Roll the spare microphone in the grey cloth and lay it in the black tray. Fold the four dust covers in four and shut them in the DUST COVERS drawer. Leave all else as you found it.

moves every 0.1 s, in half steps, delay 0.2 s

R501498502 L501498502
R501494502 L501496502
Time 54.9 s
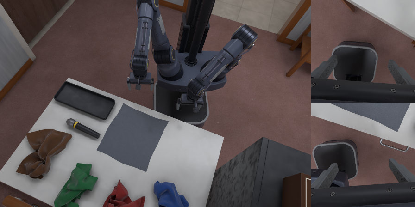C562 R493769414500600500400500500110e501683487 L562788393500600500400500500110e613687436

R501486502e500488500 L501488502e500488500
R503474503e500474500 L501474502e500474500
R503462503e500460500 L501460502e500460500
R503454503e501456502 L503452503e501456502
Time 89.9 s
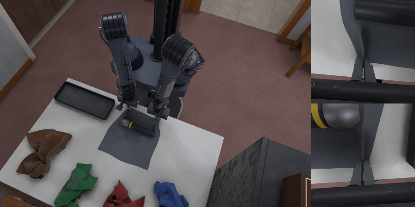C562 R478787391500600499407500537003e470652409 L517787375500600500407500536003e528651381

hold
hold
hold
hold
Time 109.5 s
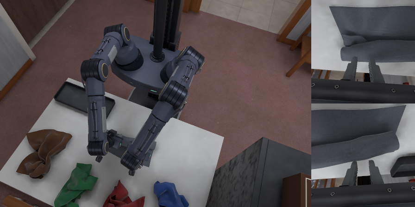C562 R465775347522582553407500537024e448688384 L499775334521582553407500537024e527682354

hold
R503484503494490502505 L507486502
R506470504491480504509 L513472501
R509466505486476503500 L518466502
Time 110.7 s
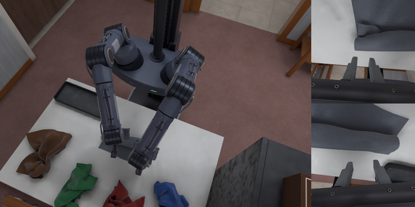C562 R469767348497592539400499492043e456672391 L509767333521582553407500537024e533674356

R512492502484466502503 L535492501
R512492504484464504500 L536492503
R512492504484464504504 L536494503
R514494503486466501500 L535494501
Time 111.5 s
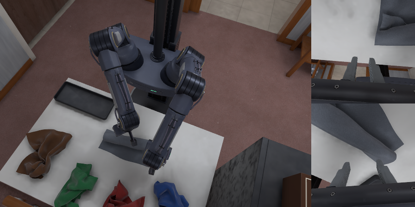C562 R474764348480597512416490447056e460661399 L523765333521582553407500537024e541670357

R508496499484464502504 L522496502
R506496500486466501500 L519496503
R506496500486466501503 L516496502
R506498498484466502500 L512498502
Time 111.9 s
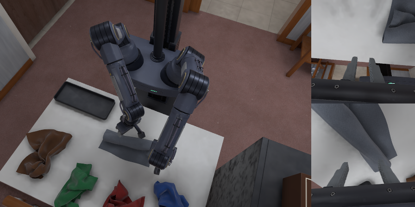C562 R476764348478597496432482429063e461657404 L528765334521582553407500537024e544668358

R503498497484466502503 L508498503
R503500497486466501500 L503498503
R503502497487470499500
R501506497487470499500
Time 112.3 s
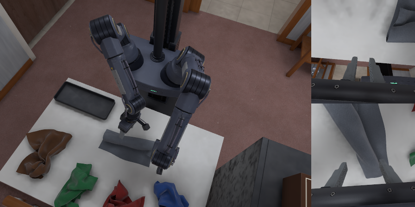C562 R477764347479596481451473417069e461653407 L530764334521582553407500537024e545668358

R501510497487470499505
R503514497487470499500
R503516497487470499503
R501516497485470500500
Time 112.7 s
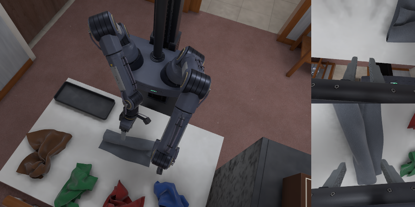C562 R478766345486594468470465411074e460652409 L529764334521582553407500537024e545668358

R502516499487472499500
R503510501493482498500
R501504502
hold
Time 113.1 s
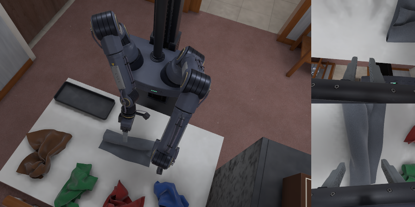C562 R478769345493591459486458410077e462651410 L529764334521582553407500537024e545668358

hold
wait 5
R497514499
R498528494
R499538492
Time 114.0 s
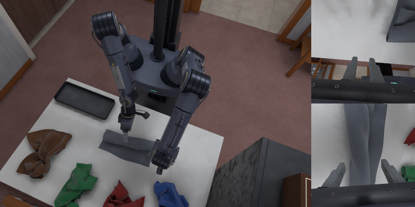C562 R478769345493591459486458410077e463652409 L529764334521582553407500537024e545668358

R498534490
R498530490
R497524493
R499522492
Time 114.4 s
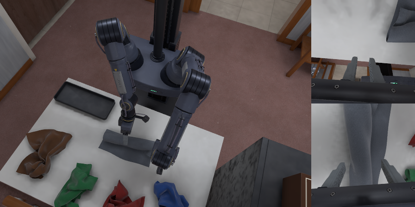C562 R478777342493591459486458410077e468657404 L529764334521582553407500537024e545668358

R497518493498500501490
R498512494
R500504500499500498480
R499500503
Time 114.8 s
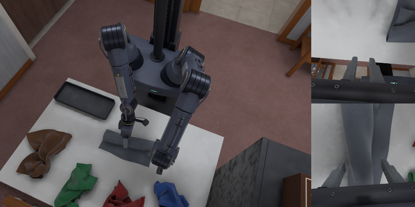C562 R477781340493591458486458410077e471660402 L529764334521582553407500537024e545668358

R499500503500500500488
R500502500
R499504498500500500491
R497504499
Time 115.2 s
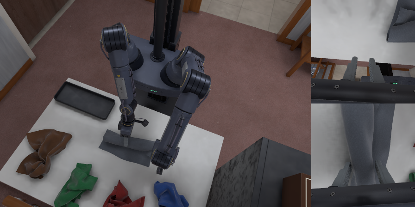C562 R477782340493591458486458410049e471660401 L529764334521582553407500537024e545668358

R497506499
hold
R498502501498500501490
R499502503498500501490
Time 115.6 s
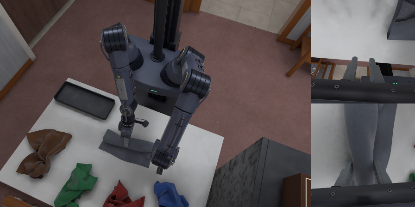C562 R477783340494591458486458410044e471661400 L529764334521582553407500537024e545668358

R499502503500500500490
hold
hold
hold
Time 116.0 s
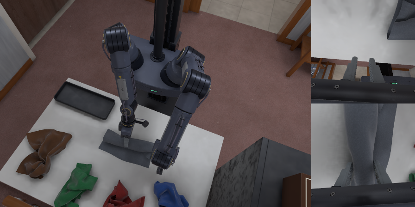C562 R477783340493591458486458411044e472661401 L530764334521582553407500537024e545668358

hold
R499498503508504499500
R499492503518508497500
R497490503524510495500
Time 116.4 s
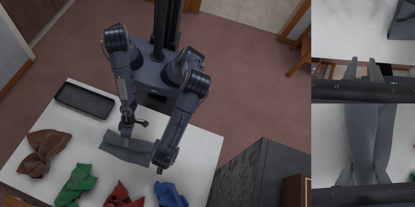C562 R477783340493591460485459410044e468661400 L530764334521582553407500537024e545668358

R499492503525508492500
R501496504523506493500
R501496504523508493500
R502496506523508493500
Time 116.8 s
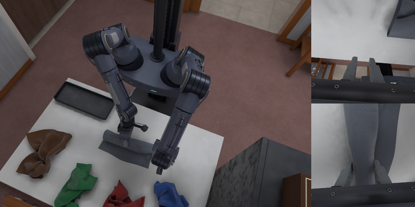C562 R477782340495597477478476405043e451666397 L529764334521582553407500537024e545668358

R502498506523508493490
R501498504523506493490
R501498504523508493490
R500498504523508493500
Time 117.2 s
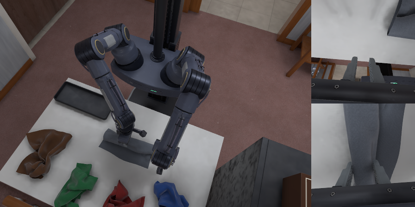C562 R478781341499600494472494404041e445671394 L529764334521582553407500537024e545668358

R500498504523508493500
R500498504523506493500
R500498504521506494500
R500498504522506491500
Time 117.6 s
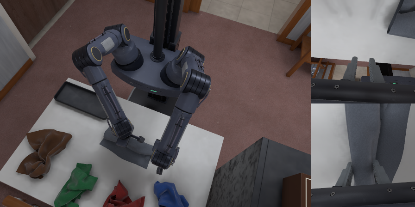C562 R478781341504599510467511406041e443678390 L529764334521582553407500537024e545668358

R500498504522506491500
R500500504522506491500
R501498504522506491500
R501498504522506491500
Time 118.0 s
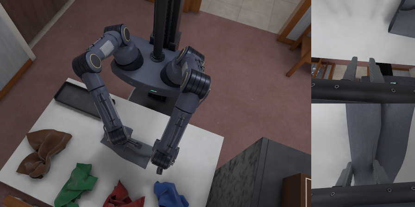C562 R478781341511596526465528411041e442685387 L529764334521582553407500537024e545668358

R501498504522506491500
R500500504522506491500
R500500504522506489500
R500502504523504489500
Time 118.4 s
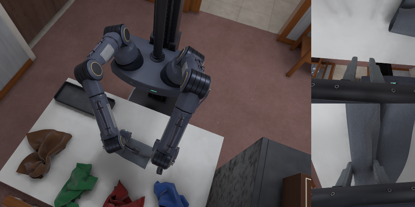C562 R478781342518590540463544418041e442693384 L529764334521582553407500537024e545668358

R500504506523504489500
R502504506517502493500
R500502504
hold
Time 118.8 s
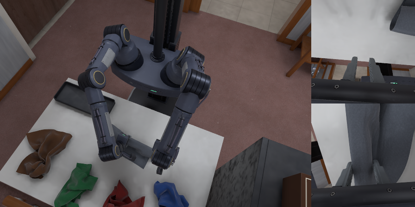C562 R478781342526581552465558427041e444703381 L529764334521582553407500537024e545668358

hold
hold
R499502503494500502500
R499504503491500504500
R500502504491500504500
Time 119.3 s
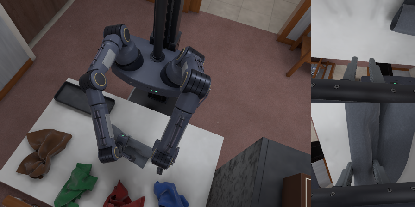C562 R478781342525582552465558426041e444703381 L529764334521582553407500537024e545668358

R500500504495500504510
R500498504
R500496504500500500523
R500494506
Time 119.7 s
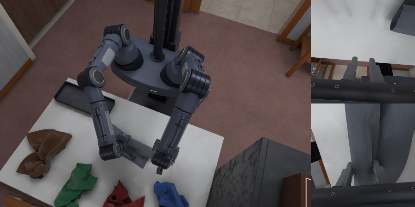C562 R478781342523584549463554424046e443700382 L529764334521582553407500537024e545668358

R502494506498500501506
R501496502487500505500
R497496499477500511500
R498496501469500514500
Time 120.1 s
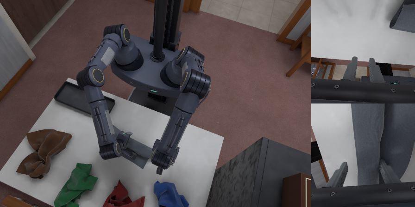C562 R478781342522586546463552423067e442697383 L529764334521582553407500537024e545668358

R500496500467500515504
R499496498469500514500
R497496499469500514500
R500498500467500515500
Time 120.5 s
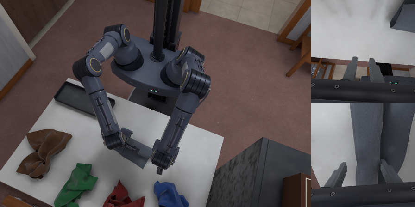C562 R478780342513595527458530414071e441684387 L529764334521582553407500537024e545668358

R498498501467500515500
R500498500470500516500
R497500499468500517503
R500500500466500518500
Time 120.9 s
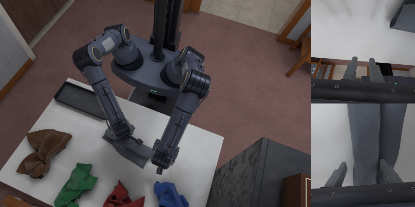C562 R478780341502600505457506410071e445674392 L529764334521582553407500537024e545668358

R498500501467500515500
R499502503467500515500e559464520
R499502503467500515500
R501502504466500518500
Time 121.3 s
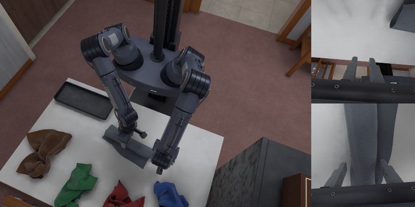C562 R478781341491598482457480412074e455665396 L529764334521582553407500537024e545668358

R501502504467500515500
R501500504480500510500
hold
hold
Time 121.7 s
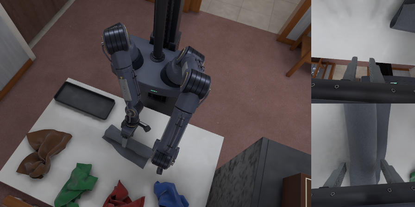C562 R478782342482591462461458418074e476661401 L530764334521582553407500537024e545668358

hold
R499500503500500500491
R498500501500500500484
R497500499
R497500499500500500477
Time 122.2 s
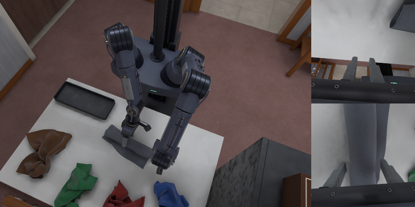C562 R478782341481591462461458418074e476661401 L529764334521582553407500537024e545668358

R497502499
R497504499498500501490
R497506497
R497508499500500500500
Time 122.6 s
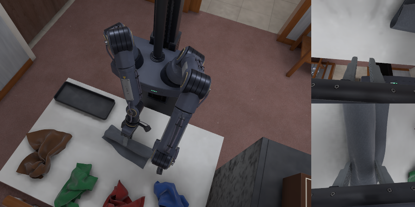C562 R477782340481591462461458418044e476661401 L529764334521582553407500537024e545668358

hold
R496506501502500499490
R496506501500500500490
R496508501500500500490
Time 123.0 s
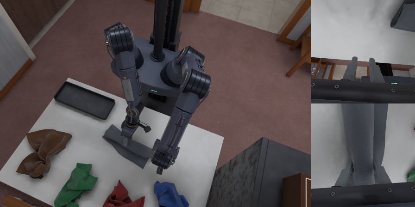C562 R477782340481590462461457419043e476662401 L529764334521582553407500537024e545668358

hold
hold
R496504501510500494500
R496500500522500489500
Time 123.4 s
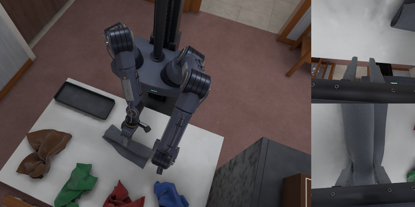C562 R477782340481590462461457419043e476662401 L530764334521582553407500537024e545668358

R496498500526500485500
R497498499526500485500
R498500501527500487500
R500500500527500487500
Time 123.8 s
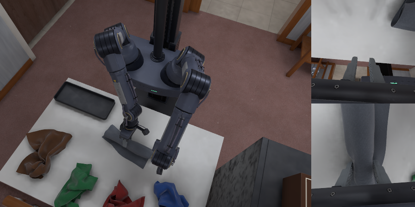C562 R477782339488596475458472414042e458665396 L529764334521582553407500537024e545668358

R500500500527500487500
R500500500526500485500
R498500501528500485500
R498500501526500485500
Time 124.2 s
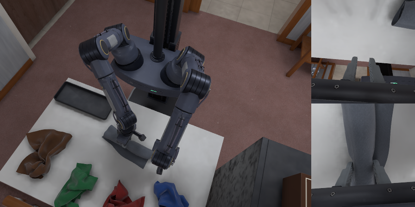C562 R477781338496600493456492410042e447672393 L529764334521582553407500537024e545668358

R500502500527500487500
R500500500529500486500
R500500500529500486500
R500500500526500485500
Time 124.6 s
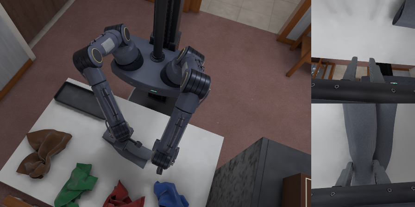C562 R476781338506599512457513411042e443681388 L529764334521582553407500537024e545668358

R498500501526500485500
R498500501528500485500
R499500498529500486500
R499500498527500487500
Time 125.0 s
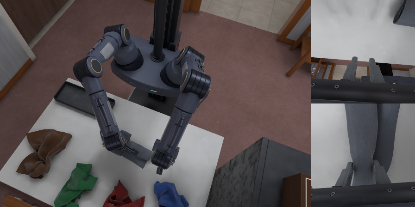C562 R476781337516594531459535416042e442692384 L529764334521582553407500537024e545668358

R500502500525498488500
R500502500522500489500
R501504502514500492500
hold
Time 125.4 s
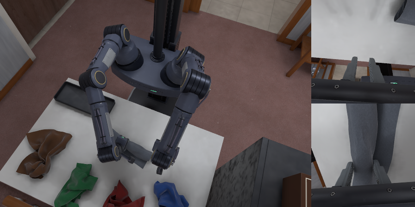C562 R476781336523585548463553424042e447706380 L529764334521582553407500537024e545668358

R500502504
hold
hold
R500502504495500504500
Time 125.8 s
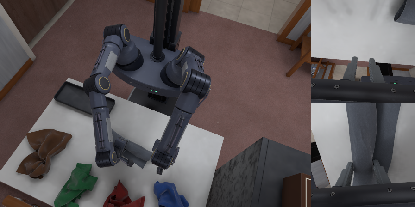C562 R476781336525582551464557426042e448709380 L529764334521582553407500537024e545668358

R499504503491500506500
R500502504491500504500
R500500504496500501510
R500498504
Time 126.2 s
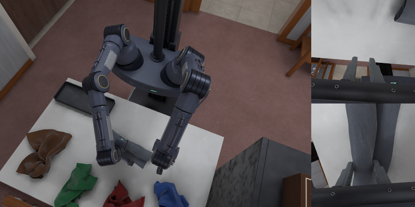C562 R476781336523585548463553424042e446705380 L529764334521582553407500537024e545668358

R502496506500500500522
R500492506
R500492506498500501525
R499494503485500506500
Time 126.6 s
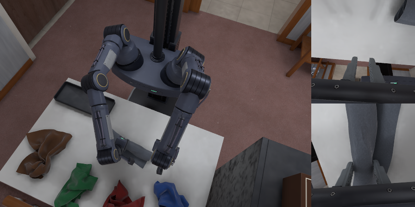C562 R476781337523585548463553424051e446704381 L529764334521582553407500537024e545668358

R500496500473500513504
R497494499466500518500
R497496499464500518503
R497496497464500517500
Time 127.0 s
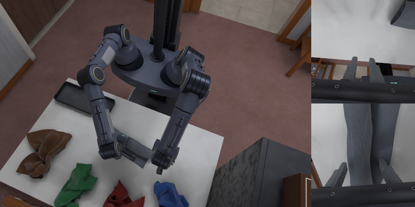C562 R476780337516593534459538417069e443692384 L529764334521582553407500537024e545668358

R499496496464500517500
R499500498465500516500
R499502498465498516500e513454521
R500504500465498516500
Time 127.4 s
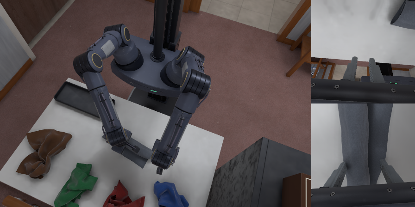C562 R476780336505599510456511411072e444679389 L529764334521582553407500537024e545668358

R500506500465498516500
R500510500466498518500
R500510500467498515500
R500506500480500510500
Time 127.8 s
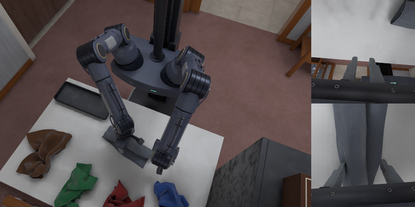C562 R476782335493599485458484411073e450670393 L529764334521582553407500537024e545668358

R498502501493500503500
R498500501498500501500
hold
hold
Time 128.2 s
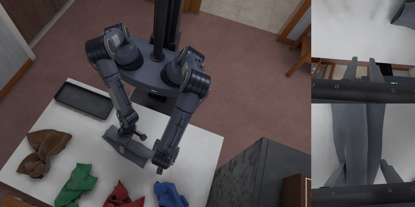C562 R476783335489597477459474412072e456668394 L529764334521582553407500537024e545668358

L499502498495510509506
L497506493490518519511
L496508491489524526500
L496508491487524527517
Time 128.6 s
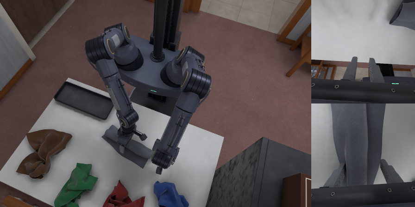C562 R476783335489597477459474412072e456667394 L529765333519585550410495542024e547666359

L496508491487524527500
L497508493489524526506
L494508491489524526500
L494506491489524526506
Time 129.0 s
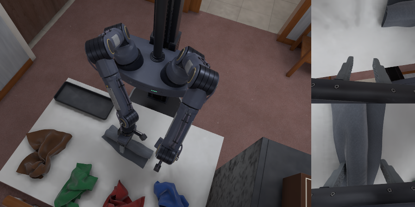C562 R476783335489597477459474412072e456668394 L529767331510591540421483558047e553664360

L494506491489524526500
L496506491487524527505
L495508493487524527500
L495506493489524526506
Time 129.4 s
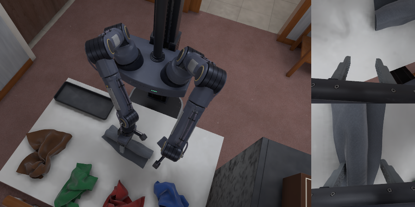C562 R476783335489597477459474412072e456668394 L528769328499595531436475572058e559662361

L494506491489524526500
L494506491489524526506
L493506494489522526500
L493504494487524527505
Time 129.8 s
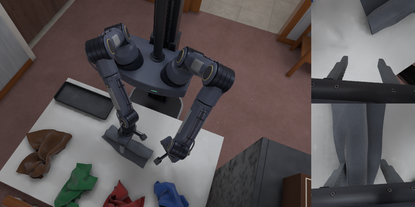C562 R476783335489597477459474412072e456668394 L527771326486596525454471584070e566663362

L493504494489524526500
L493504494489524526506
L495504493489522526500
L495504493487524527506
